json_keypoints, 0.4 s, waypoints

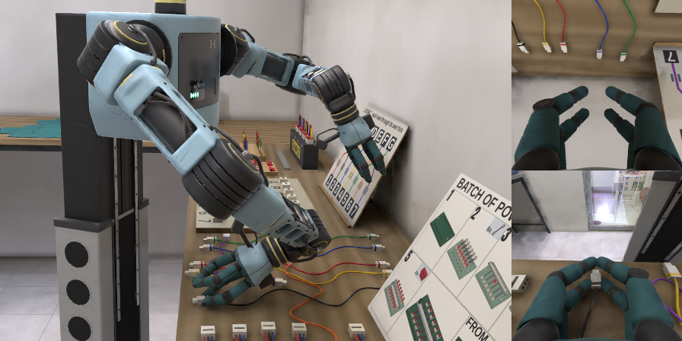R 187 -134 28, -79 -38 -49, -43 90 -1, 0, tips 19 -6 130, 19 7 131, -19 13 131, -19 -15 132. L 431 255 194, 45 19 -87, -40 92 0, 22, tips 19 19 131, 19 -19 131, -19 -19 131, -19 19 131. Base. Camera 590 -1086 509, -30 92 -24, 95 32 3
{"right": {"points": [280.8, -88.2, 86.4, 190.8, -142.7, 27.8, 182.2, -124.6, 27.7], "thumb": [18.6, -6.1, 130.3], "index": [18.6, 7.0, 130.5], "middle": [-18.6, 12.9, 131.2], "ring": [-18.6, -14.8, 131.7]}, "left": {"points": [378.0, 232.3, 299.1, 423.0, 274.8, 194.1, 439.9, 236.0, 194.2], "thumb": [18.6, 19.3, 130.8], "index": [18.6, -19.3, 130.9], "middle": [-18.6, -18.9, 131.1], "ring": [-18.6, 19.2, 131.0]}, "base": [0.0, 0.0, 0.000]}

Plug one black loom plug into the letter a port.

{"right": {"points": [277.8, -93.0, 105.0, 190.4, -144.0, 39.8, 181.6, -126.1, 40.6], "thumb": [18.6, -8.3, 130.6], "index": [18.6, 7.5, 130.0], "middle": [-18.6, 8.4, 129.8], "ring": [-18.6, -8.3, 130.2]}, "left": {"points": [378.2, 232.1, 299.0, 423.1, 274.9, 194.0, 440.2, 235.6, 194.2], "thumb": [18.6, 19.6, 130.7], "index": [18.6, -19.6, 131.0], "middle": [-18.6, -19.3, 131.2], "ring": [-18.6, 19.6, 131.1]}}
